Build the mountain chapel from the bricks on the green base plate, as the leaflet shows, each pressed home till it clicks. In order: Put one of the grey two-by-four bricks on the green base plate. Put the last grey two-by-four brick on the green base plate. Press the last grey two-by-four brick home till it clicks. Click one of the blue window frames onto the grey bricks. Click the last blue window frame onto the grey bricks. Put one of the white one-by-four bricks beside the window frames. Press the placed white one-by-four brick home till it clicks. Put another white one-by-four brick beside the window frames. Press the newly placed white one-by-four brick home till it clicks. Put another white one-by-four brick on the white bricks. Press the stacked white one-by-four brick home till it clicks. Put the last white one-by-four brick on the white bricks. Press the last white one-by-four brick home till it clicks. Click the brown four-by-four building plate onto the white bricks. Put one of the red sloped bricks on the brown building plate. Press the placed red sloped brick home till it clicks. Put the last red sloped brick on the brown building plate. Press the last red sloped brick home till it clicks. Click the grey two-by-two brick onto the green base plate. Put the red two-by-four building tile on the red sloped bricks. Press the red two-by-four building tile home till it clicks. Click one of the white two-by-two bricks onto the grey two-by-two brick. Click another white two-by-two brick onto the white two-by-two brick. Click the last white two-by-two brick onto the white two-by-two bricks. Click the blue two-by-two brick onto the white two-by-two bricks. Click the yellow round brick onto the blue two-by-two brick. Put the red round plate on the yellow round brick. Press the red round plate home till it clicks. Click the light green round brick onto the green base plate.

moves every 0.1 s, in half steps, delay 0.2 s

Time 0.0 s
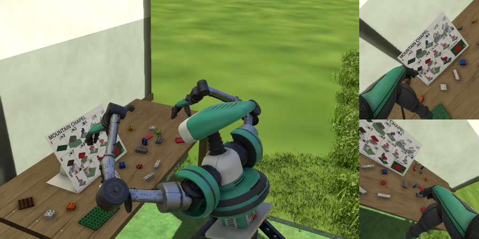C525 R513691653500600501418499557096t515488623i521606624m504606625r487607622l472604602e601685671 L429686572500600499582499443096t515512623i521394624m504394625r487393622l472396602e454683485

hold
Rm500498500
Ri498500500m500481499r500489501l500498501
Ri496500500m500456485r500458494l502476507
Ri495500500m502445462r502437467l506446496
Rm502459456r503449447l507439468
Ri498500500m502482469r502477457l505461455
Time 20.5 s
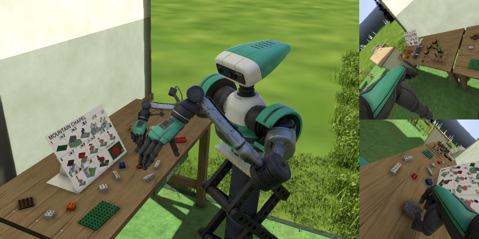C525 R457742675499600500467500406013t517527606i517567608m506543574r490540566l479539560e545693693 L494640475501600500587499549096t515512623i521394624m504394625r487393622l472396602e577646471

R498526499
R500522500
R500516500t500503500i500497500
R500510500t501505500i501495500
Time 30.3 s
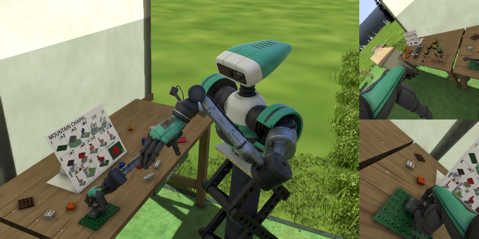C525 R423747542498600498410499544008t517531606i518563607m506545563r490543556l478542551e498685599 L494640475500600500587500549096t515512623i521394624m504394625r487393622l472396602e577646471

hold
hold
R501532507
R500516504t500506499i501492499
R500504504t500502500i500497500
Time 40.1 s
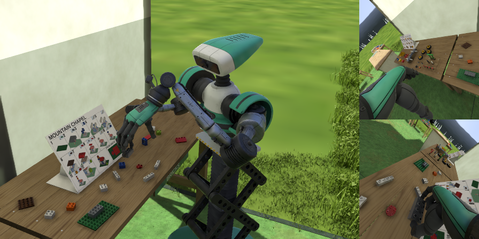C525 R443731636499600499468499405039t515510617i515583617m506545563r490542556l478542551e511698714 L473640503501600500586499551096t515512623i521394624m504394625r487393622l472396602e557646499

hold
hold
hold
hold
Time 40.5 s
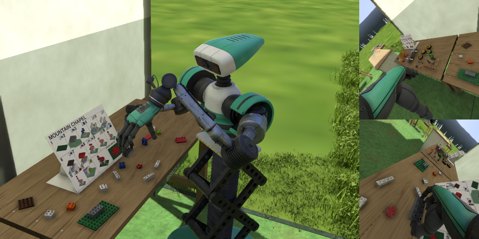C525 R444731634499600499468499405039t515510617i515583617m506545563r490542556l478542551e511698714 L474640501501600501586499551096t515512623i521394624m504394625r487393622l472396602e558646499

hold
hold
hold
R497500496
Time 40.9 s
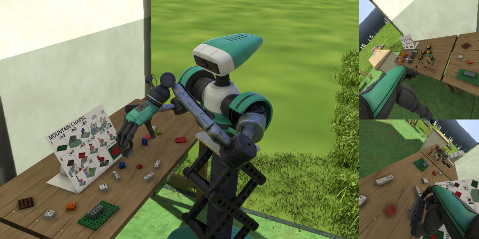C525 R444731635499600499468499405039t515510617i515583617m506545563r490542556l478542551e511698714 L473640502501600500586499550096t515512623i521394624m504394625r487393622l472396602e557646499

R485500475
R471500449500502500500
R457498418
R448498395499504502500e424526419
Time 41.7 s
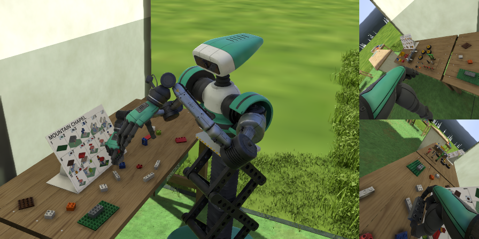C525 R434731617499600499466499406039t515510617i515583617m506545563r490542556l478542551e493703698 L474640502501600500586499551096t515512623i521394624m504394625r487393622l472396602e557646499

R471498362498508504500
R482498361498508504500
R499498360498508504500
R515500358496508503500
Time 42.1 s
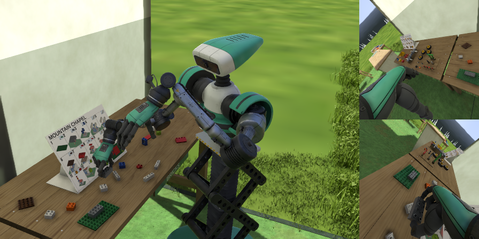C525 R424731586498600499461499408039t515510617i515583617m506545563r490542556l478542551e482704674 L474640502501600500586499551096t515512623i521394624m504394625r487393622l472396602e557646499

R530506359496508503500e495480400
R535516366498506504500e486466413
R531538384498506504500e495468422
R524556407e511482430
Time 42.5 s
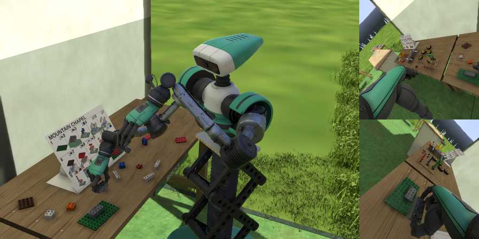C525 R426731558497600499456497410039t515510617i515583617m506545563r490542556l478542551e479701651 L474640502501600500586499551096t515512623i521394624m504394625r487393622l472396602e557646499

R518564444497504501500
R509556476
R504536495
hold
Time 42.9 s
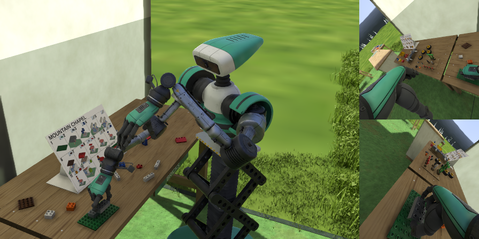C525 R430741538496600499454497412039t515510617i515583617m506545563r490542556l478542551e479696637 L474640502501600500586499551096t515512623i521394624m504394625r487393622l472396602e557646499

hold
hold
R495502502502500501500
R489504504505500504500
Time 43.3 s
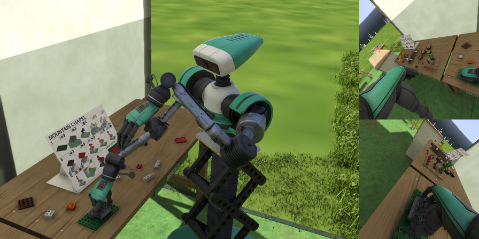C525 R431745538495600498453496412039t515510617i515583617m506545563r490542556l478542551e481697637 L474640502501600500586499551096t515512623i521394624m504394625r487393622l472396602e557646499

R492504503
R497506501
R500508500
R500508500
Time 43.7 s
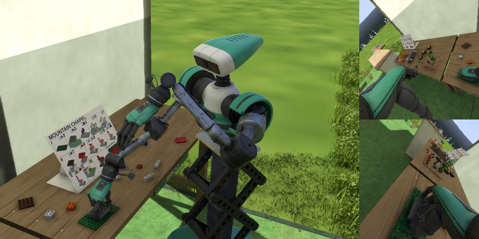C525 R429746538494600500453497412039t515510617i515583617m506545563r490542556l478542551e480697636 L474640502501600500586499551096t515512623i521394624m504394625r487393622l472396602e557646499

hold
R502504501t501508500i500492499r500501499
R502502501t500503500i500497500r500501500
R500500500t500500501i500500501r500499500
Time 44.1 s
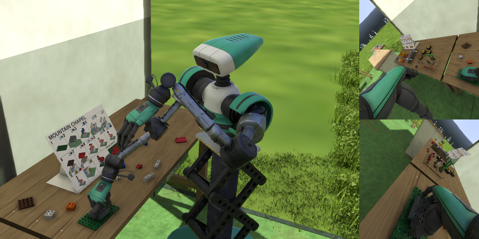C525 R429747538494600500453497412039t515510617i515583617m506545563r490542556l478542551e481697636 L474640502501600500586499551096t515512623i521394624m504394625r487393622l472396602e557646499

R500498500t500499503i500501503r500499500
R500494500t500498504i500502504
R500484500t501499504i500502505
R500472500t498498504i501503505
R500466500500500496500t499498503i501503504m500499505r500499504l500500503
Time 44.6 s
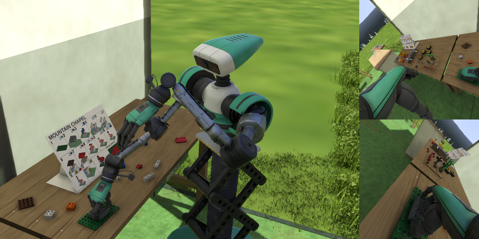C525 R429747538494600500453497412042t515508619i515585619m506545563r490542556l478542551e481697636 L474640502501600500586499551096t515512623i521394624m504394625r487393622l472396602e557646499

R501470503503500490500t503498502i500502502m500498507l500499503
R506474516507500481500t504498501m500498508r500499507l501498506
R512478530508500475500t501498500m500500506l500499503
R515486543509500471500t498499500m500501504r500500504l501498504
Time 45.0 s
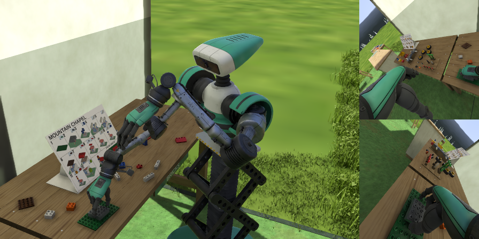C525 R429741539497600501453499412047t515505624i515590625m506544567r490541559l478542553e479695636 L474640502501600500586499551096t515512623i521394624m504394625r487393622l472396602e557646499

R516496545509500471500m500501503r500500502l501499503
R512504530507500481500i500501500r500500502
R506510514l500500502
R502516505r500500501
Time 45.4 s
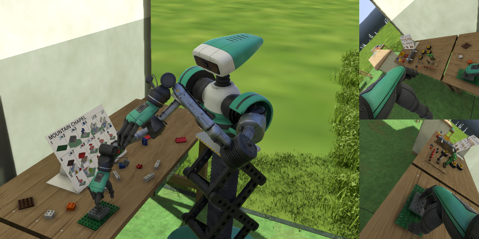C525 R433739546515599506454513412048t515503625i515590625m506544573r490540564l479539558e477695638 L474640502501600500586499551096t515512623i521394624m504394625r487393622l472396602e557646499

R501520503
R500522504
R501526507
R503532508
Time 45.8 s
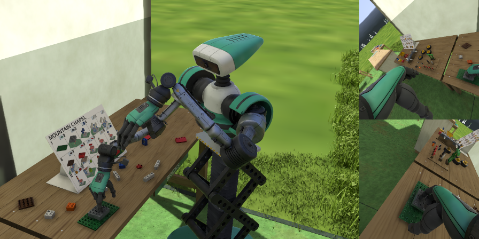C525 R434740548518598507455514412048t515503625i515590625m506544574r490540566l478539560e478695639 L474640502501600500586499551096t515512623i521394624m504394625r487393622l472396602e557646499

R503538508
R502540510
R503542512
R503542512
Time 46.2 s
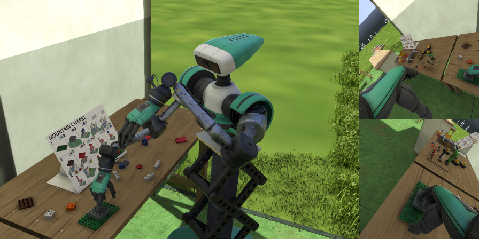C525 R434742548517599504454512412048t515503625i515590625m506544574r490540566l478539560e478697640 L474640502501600500586499551096t515512623i521394624m504394625r487393622l472396602e557646499

Ri500501501
hold
hold
R502528505
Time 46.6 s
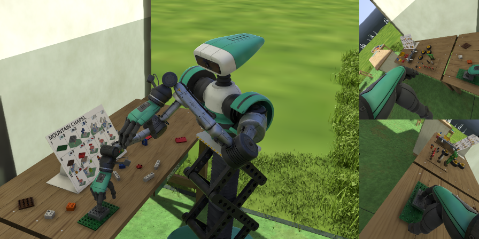C525 R434742548515599502454509412049t515503625i515590625m506544574r490540566l478539560e479697641 L475640503500600500586500551096t515512623i521394624m504394625r487393622l472396602e557646499

R501514503
R500504500i500501501
R499494497
R501484498
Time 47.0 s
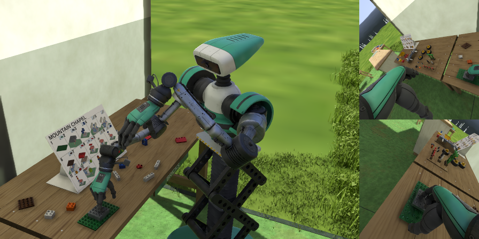C525 R434741548516599504454511412049t515503625i515590626m506544574r490540566l478539560e478697641 L474640502501600500586499551096t515512623i521394624m504394625r487393622l472396602e557647499

R502472505
R507462537503494499500i500499499e487502536
R512462572500488500500t500501499i500501499e483512576
R518476606499480502500t500505494i500496495e490522608
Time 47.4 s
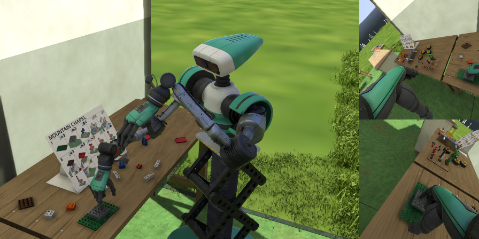C525 R434738549518598507455515412049t515503625i515591626m506544574r490540566l478539560e477696639 L474640502501600500586499551096t515512623i521394624m504394625r487393622l472396602e557646499

R522490626498474504500t501511486i500491487
R526498636498470504500t501510484i501488483
R526500636496466503500t501509488i501490487
R526500636496462503500t499501498i500500499
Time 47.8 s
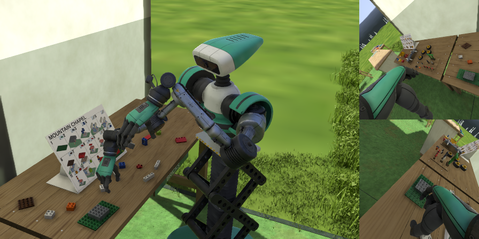C525 R437733571514599509467513406035t516512615i515582617m506544574r490540566l478539560e476699659 L474640502501600500586499550096t515512623i521394624m504394625r487393622l472396602e557646499

R526502636496460503500t500503499i500498501m500500498r500500498l501500498
R526500636496460503500t500502498i500498498m500499500r500500501l501500500
R526500636496460503500t500505497i500498498m500500499r500500499
R525500638496458503500t500506497i500497498m500500498r500500498l500501498
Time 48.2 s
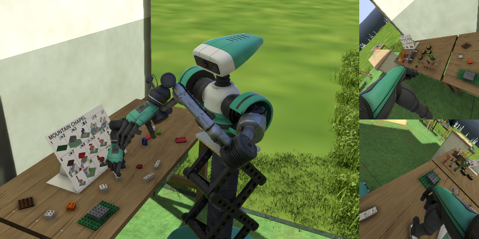C525 R442734598508599509492509401028t516517609i516577611m506544573r490540565l479539559e480699685 L474640502501600500586499550096t515512623i521394624m504394625r487393622l472396602e557646499

R525500638496456500500t501500500i500499500m500500501r500500501l500500501
R525500638496458500500t500498500i500499499r500500501l500500501e543434596
R526500636496458500500t500497501m500500502e548434585
R526500636495458502500e552440572
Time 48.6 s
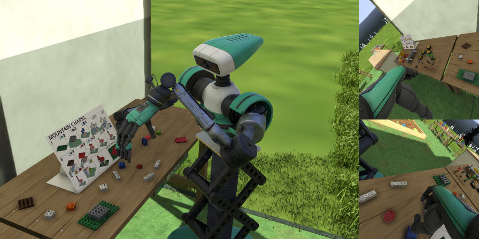C525 R447734626503600507521507402022t516521606i516574608m506543573r490540565l479539559e487689709 L474640502501600500586499550096t515512623i521394624m504394625r487393622l472396602e557646499

R524500636495458502500e560460555
R524500636496460500500e566486538
R523500637496462498500e567498528
R523502637496466498500e563500521
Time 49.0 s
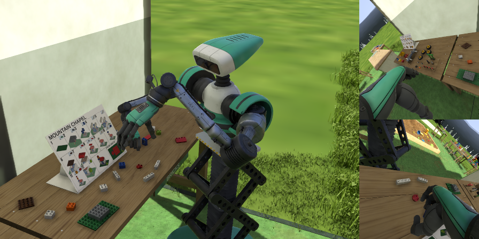C525 R452734654499600504547504412024t516519607i516574608m506543574r490540566l479539560e499678724 L474640502501600500586499551096t515512623i521394624m504394625r487393622l472396602e557646499

R524502636496468498500
R522508626498472499500
R518516611498478499500
R513528575501486498500
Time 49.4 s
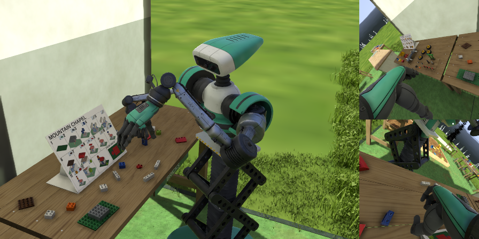C525 R456734678498600500564501424024t516519607i516574608m506543574r490540566l479539560e513679729 L474640502501600500586499551096t515512623i521394624m504394625r487393622l472396602e557646499

R507534541
R502526514503496499500
R500510504
hold
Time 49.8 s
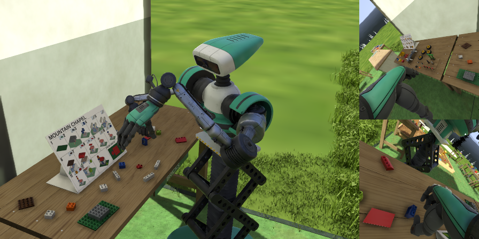C525 R459740694499600499572500431024t516519607i516574608m506543574r490540566l479539560e517679729 L474640502501600500586499551096t515512623i521394624m504394625r487393622l472396602e557646499

hold
R500510500500502500500
R500520500
R500528500
R500528500
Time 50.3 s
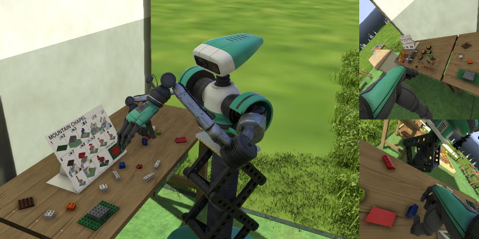C525 R459741694499600500573500431024t516519607i516574608m506543574r490540566l479539560e517679729 L474640502501600500586499551096t515512623i521394624m504394625r487393622l472396602e557646499

R500522500
R500514500t500502500i500497500
R500508500t501508500i501492500
R500506500t501506500i500499500
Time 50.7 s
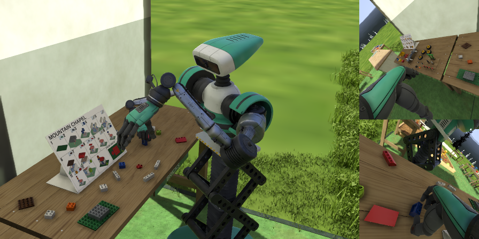C525 R459747694499600500573500431024t516519607i516574608m506543574r490540566l479539560e516680729 L474640502501600500586499551096t515512623i521394624m504394625r487393622l472396602e557646499

Rt501506498i501495498m500500498r500500499l500500499
Rt500498499i501497499m500500499r501500500
Rt500503498i501491497m500500498r500500498l500500498
Rt501510497i502488496m500500497r500500497l501500497
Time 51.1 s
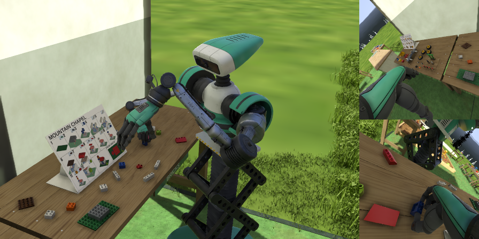C525 R459748694499600499573500431016t517526606i517570607m506543574r490540566l479539560e516680729 L474640502501600500586499551096t515512623i521394624m504394625r487393622l472396602e557646499

Rt501513496i502488495
Rt501514495i502487495m500500497r500500497l501501497
Rt501515495i502486495m500500497r500500497
Ri503485494m500500497l500500498
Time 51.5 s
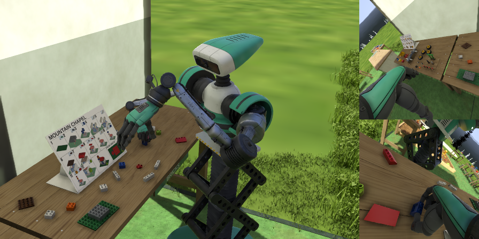C525 R459748694499600499573500431015t517525606i517567607m506544571r490540563l479539557e516680729 L474640502501600500586499551096t515512623i521394624m504394625r487393622l472396602e557646499

R500494500m500500497r500500497l500500498
R498472495500502500500
R495446482500504500500t501515494m500500497r500501497l500501498e502490505
R487438445500510500500e488490503
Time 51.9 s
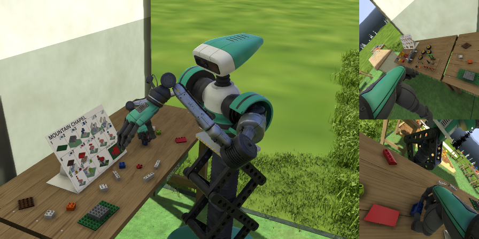C525 R459747694499600499573500431015t517525607i518567608m506544567r490540560l479540554e516680729 L474640502501600500586499551096t515512623i521394624m504394625r487393622l472396602e557646499

R476446406500518500500e469496496
R469464379500524500500m500501498r499501499l500501499e452500488
R466480368500530500500e443500484
R466490364497532501500e436498480
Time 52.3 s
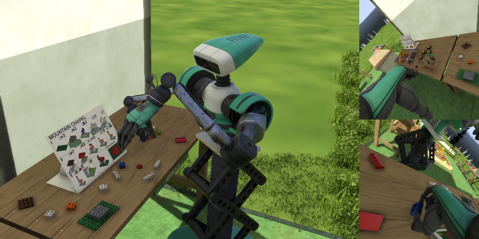C525 R457737684499600500567501426015t517525607i518567608m506544564r491541557l479541552e514679729 L474640502501600500586499551096t515512623i521394624m504394625r487393622l472396602e557646499

R466496364497534501500r500502499e434498475
R466498364497536501500e434506466
R464498363499538502500e439522455
R464500363499540502500
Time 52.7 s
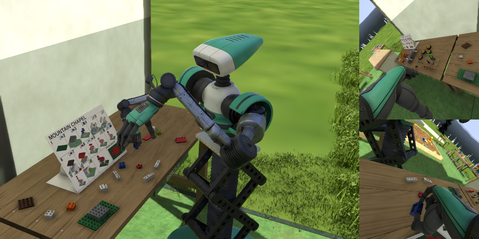C525 R450734657499600500550500414015t517525607i518567608m506545563r490542556l478542551e501678725 L474640502501600500586499551096t515512623i521394624m504394625r487393622l472396602e557647499

R464500363496540503500
R464500363496540503500
R465500361497540501500
R465498361499540502500
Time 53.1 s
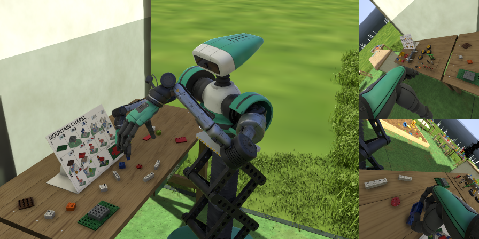C525 R442734629500600500526500403015t517525607i518567608m506545563r490543556l478542551e489685714 L474640502501600500586499551096t515512623i521394624m504394625r487393622l472396602e557646499

R465500361499540502500
R465500361498540504500
R465500361498538504500
R466498362499536502500
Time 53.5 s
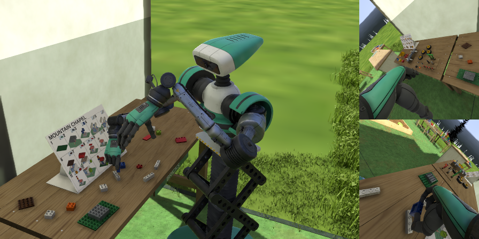C525 R435733602500600500498500400015t517525607i518567608m506545563r490543556l478542551e481696694 L474640502501600500586499551096t515512623i521394624m504394625r487393622l472396602e557646499

R466498362499536502500
R465498361499534502500
R466500364498530504500
R467502374500524504500
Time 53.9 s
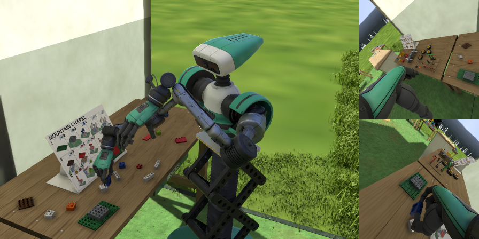C525 R428733574501600500473500404015t517525607i518567608m506545563r490543556l478542551e475699669 L474640502501600500586499551096t515512623i521394624m504394625r487393622l472396602e557646499

R473506390500520504500t502515494
R481518424499514502500
R490530460499506502500
R497526488
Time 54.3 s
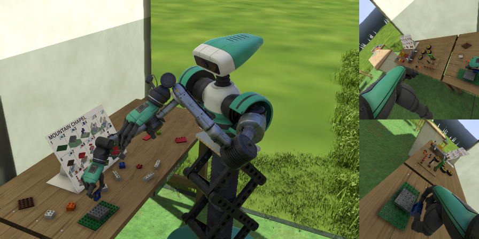C525 R421734548500600500456500410015t517525607i518567608m506545563r490543556l478542551e474693643 L474640502501600500586499551096t515512623i521394624m504394625r487393622l472396602e557646499

hold
hold
hold
R497502501501500503500
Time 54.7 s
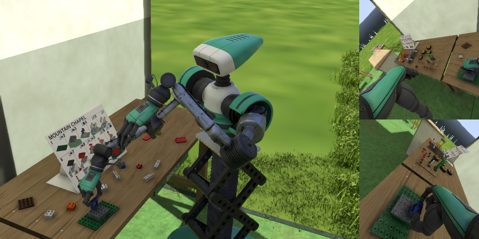C525 R420738543500600499454499411015t518525607i518567608m506545563r490543556l478542551e475691637 L474640502501600500586499551096t515512623i521394624m504394625r487393622l472396602e557646499

R495506502500500504500
R497508501
R499508502
R500510500
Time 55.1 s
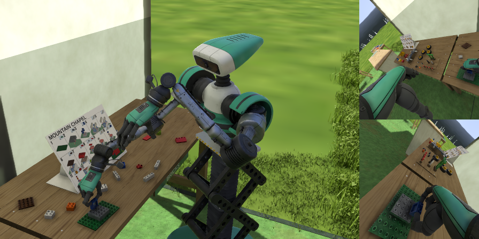C525 R420738543499600499454499411015t518525607i518567608m506545563r490543556l478542551e475692637 L474640502501600500586499551096t515512623i521394624m504394625r487393622l472396602e557646499

R499514502
R501518503
R501516503
hold
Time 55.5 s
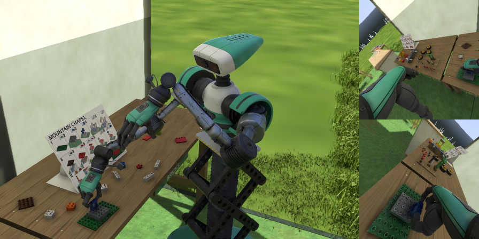C525 R419740543498600499454498411015t518525607i518567608m506545563r490543556l478542551e475692637 L474640502501600500586499551096t515512623i521394624m504394625r487393622l472396602e557646499

hold
hold
R501504503t501511496i501489495
R500498500t500504499i500496499
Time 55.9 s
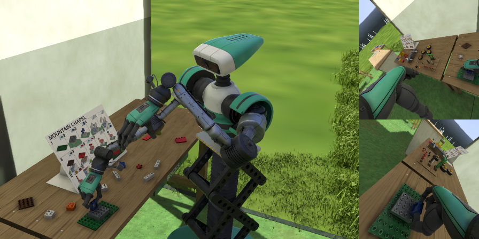C525 R419741543498600499454498411015t518525607i518567608m506545563r490543556l478542551e476692637 L474640502501600500586499551096t515512623i521394624m504394625r487393622l472396602e557646499

R500496500t500499500i500501500
R501492498t500498500
R500478500t500497500i500502500
R500456500t500497500i500502500
R500436500t500496500i500504500
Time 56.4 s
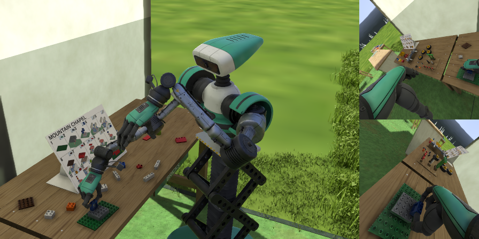C525 R419740543498600499454498411017t518524607i518569608m506545563r490543556l478542551e475692637 L474640502501600500586499551096t515512623i521394624m504394625r487393622l472396602e557646499

R500426500499500497500t499499500i499503500m500499505r500498503l500499501
R500432500t499498500i499504500m500498507r500497504l501498505
R500446500t499499499i499502499m500498508r500498507l500499504
R500470500m500500506l500499503
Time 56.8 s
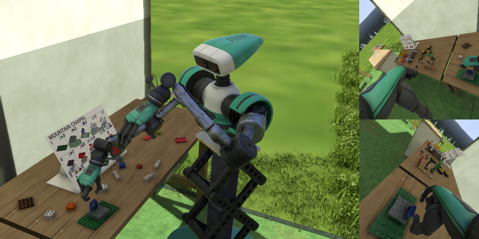C525 R419729543498600499454498411023t518520607i518572608m506544564r490543556l478541551e473690638 L474640502501600500586499551096t515512623i521394624m504394625r487393622l472396602e557646499

R502488501t499500500m500501504r500499503l500500502
Rm500501503r500500502
R500500500r500500502l500500502
Rr500500502
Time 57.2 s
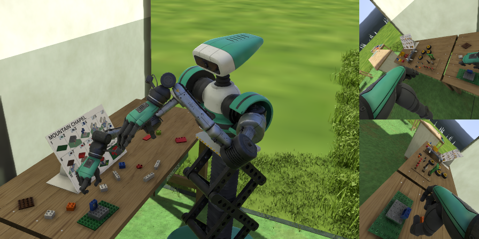C525 R419722543499600499454498411024t517519606i517574607m506543572r490540563l478540556e472688638 L474640502501600500586499551096t515512623i521394624m504394625r487393622l472396602e557646499

Rr500500502l500500502
B505504500
Rl501500501 B514510501
B523516501
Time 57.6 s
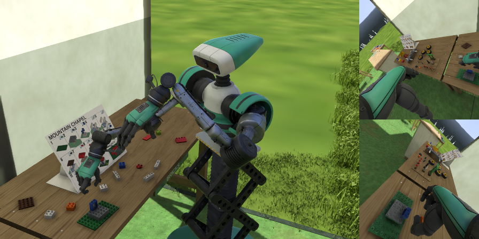C525 R419722543499600499454498411024t516519607i517574607m506543574r490540565l478540558e472688638 L474640502501600500586499551096t515512623i521394624m504394625r487393622l472396602e557646499

Rl501499501 B528519501
B528519501
B523516501
B514510501
